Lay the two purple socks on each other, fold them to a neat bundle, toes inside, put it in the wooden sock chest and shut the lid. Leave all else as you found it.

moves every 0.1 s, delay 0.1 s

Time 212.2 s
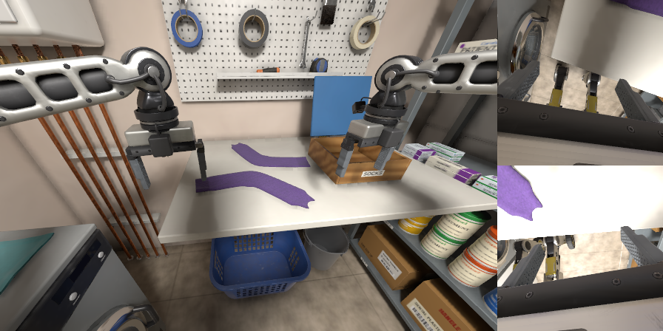C531 R572561339500600500597500525110e610503277 L460559327500600500597500525110e409515277 E485531

hold
R500498500 L500498500
R500493500e500492500 L500493500e500493500
R500485500e500484500 L500485500e500485500
R500479500e500480500 L500479500e500479500
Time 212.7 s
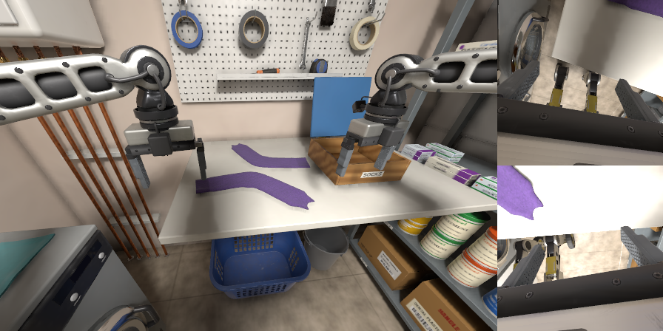C532 R572560339500600500597500525110e610504277 L460559327500600500597500525110e409516277 E485531

R500475500e500478500 L500475500e501477500
R500474500e499477499 L500474500e501476500
R500478500e500479500 L500478500e500479500
R500480500e500480500 L500480500e500480500
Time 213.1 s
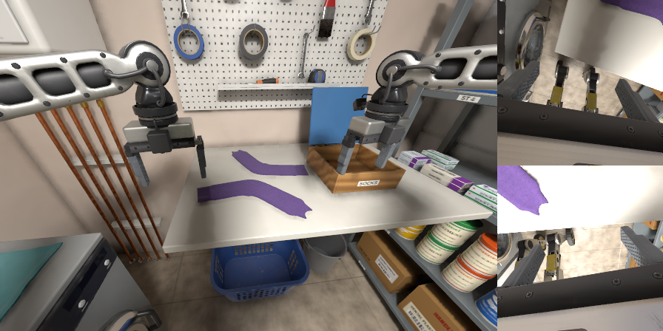C531 R572559339500600500597500525110e609504277 L460557327500600500597500525110e409515277 E485531

R500481500e500480500 L500480500e500480500
R500480500e500480500 L500480500e500480500
R500480500e500480500 L500480500e500480500
R500481500e500480500 L500481500e500481500
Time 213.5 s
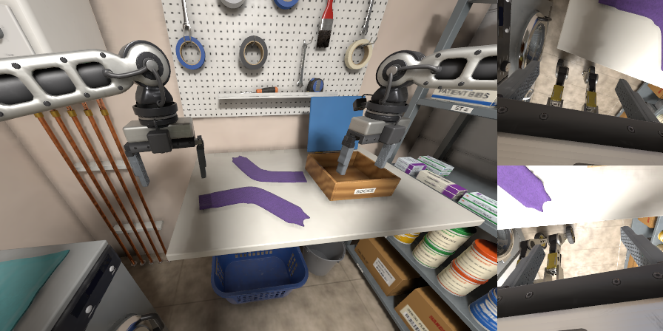C531 R572559339500600500597500525110e610504277 L460557327500600500597500525110e409516277 E485531

R500481500e500480500 L500481500e500481500
R500483500e501481500 L500484500e499481500
R500489500e501485501 L500489500e499485500
hold
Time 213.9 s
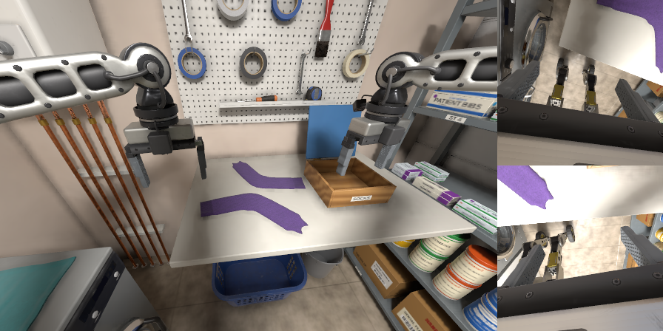C531 R572560339500600500597500525110e610504277 L460558327500600500597500525110e409516277 E485531

hold
hold
L500499500
hold
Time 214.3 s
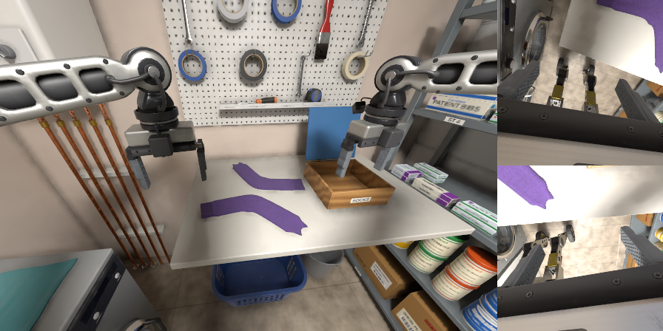C531 R572561339500600500597500525110e610503277 L460559327500600500597500525110e409515277 E485531

B500500499
B500500493
B500500484
B500500473
R501500500 B500500463
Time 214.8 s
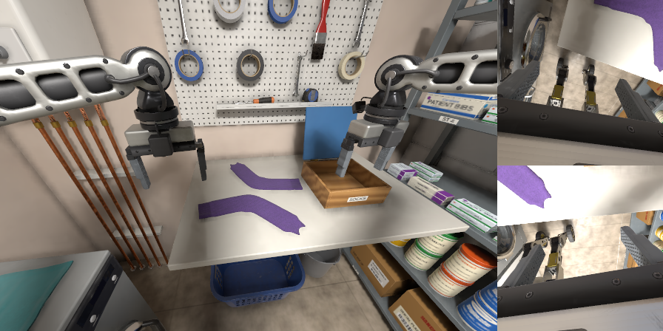C531 R572561339500600500597500525110e610503277 L460559327500600500597500525110e409515277 E485531

L501500500 B500500453
R501500499 B500500445
L501500500 B500500439
B500500433
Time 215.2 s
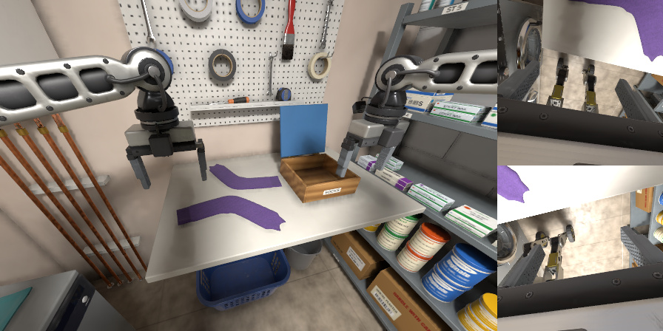C531 R572561339500600500597500525110e610504277 L460559327500600500597500525110e409515277 E485531

R501499500 L501500500 B500500427
B500500424
B500500422
L500499500 B500500421
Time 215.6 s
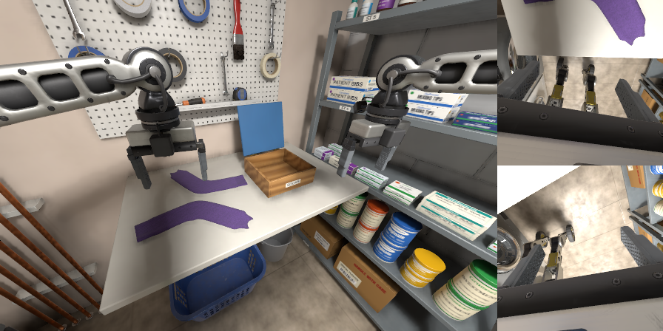C531 R573561339500600500597500525110e610504277 L460559327500600500597500525110e409515277 E485531

B500500422
B500500424
B500500427
B500500432
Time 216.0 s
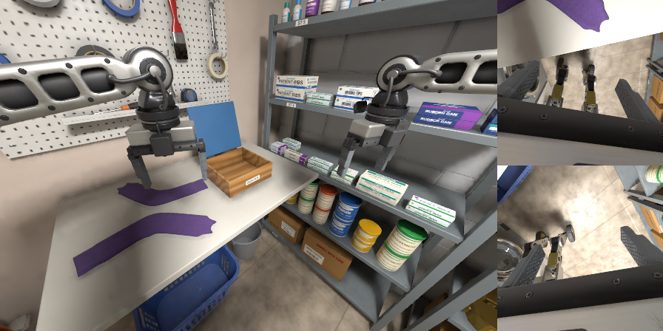C531 R573561339500600500597500525110e610504277 L460559327500600500597500525110e409515277 E485531

B500500438
R499500500 L499500500 B500500445
B500500453
B500500463
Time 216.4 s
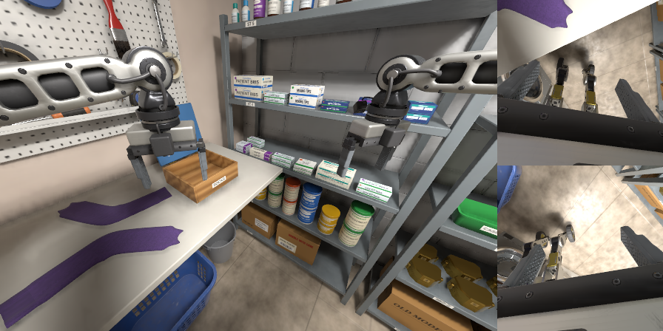C531 R573561339500600500597500525110e610504277 L460559327500600500597500525110e409515278 E485531

B500500472
R499500500 L499500500 B500500482
R498500501 L498500499 B500500492
B506500498
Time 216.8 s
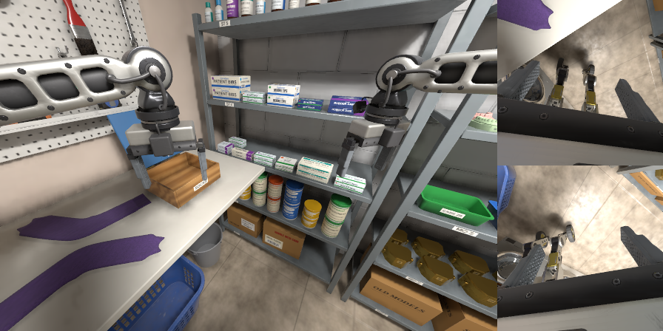C531 R572561339500600500597500525110e610504277 L460559327500600500597500525110e409515277 E485531

B518500497
B532500494
B544500491
B553499489
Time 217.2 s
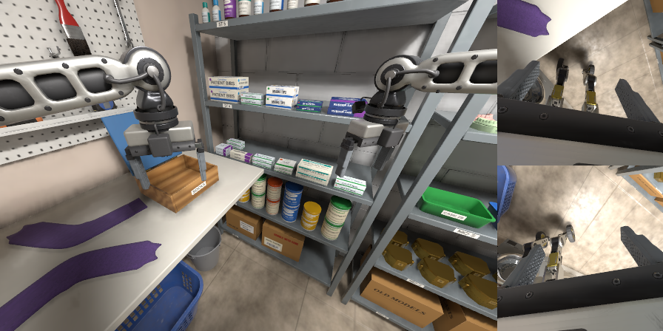C531 R572560339500600500597500525110e610503278 L460558327500600501597500525110e408515278 E485531

L500501501 B559499488
B561499488
B559500488
B554500489
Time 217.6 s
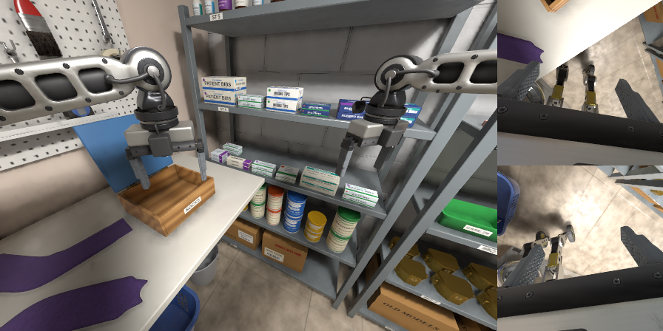C531 R572561339500600500597500525110e610503277 L460559327500600500597500525110e409515277 E485531

B546499490
B535499493
B523500495
B510500498
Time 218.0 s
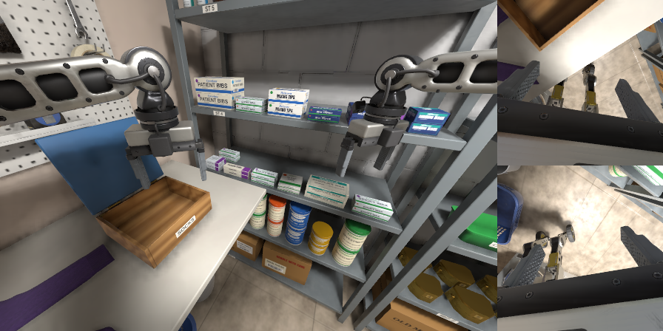C532 R572561339500600500597500525110e610503277 L460559327500600500597500525110e409515277 E485531

B502500504
R501499498 B499500514
B500500525
B502500536
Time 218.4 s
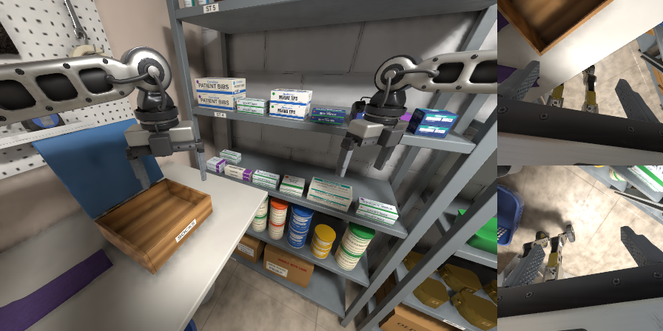C531 R572561339500600500597500525110e609503278 L460559327500600500597500525110e408515278 E485531

R499500501 B503500545
R499500501 L499500500 B503500553
B503500560
R499500500 L499500499 B504500567
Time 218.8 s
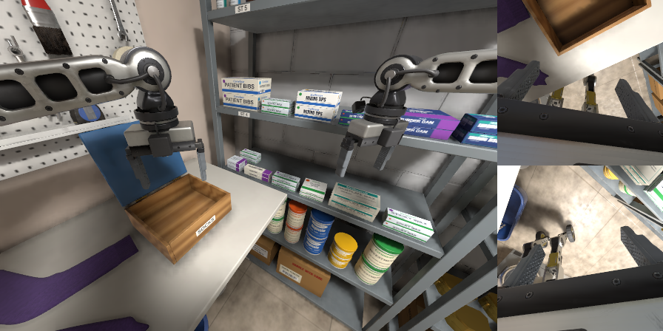C531 R572561339500600500597500525110e609503278 L460559327500600500597500525110e408515277 E485531

B504501572
R499500500 B504501575
B503500577
B503500578
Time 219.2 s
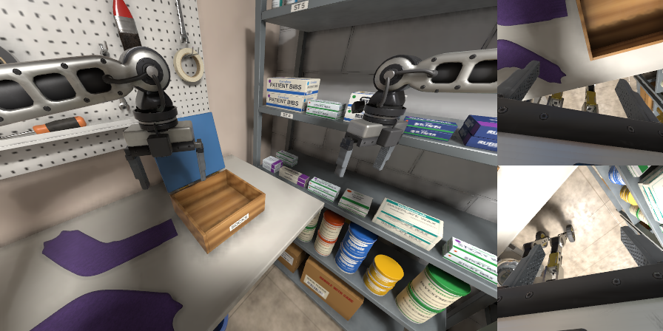C532 R572561339500600500597500525110e609503278 L460559326500600500597500525110e408515277 E485531

B503500578
B504500575
B504500571
B503500565
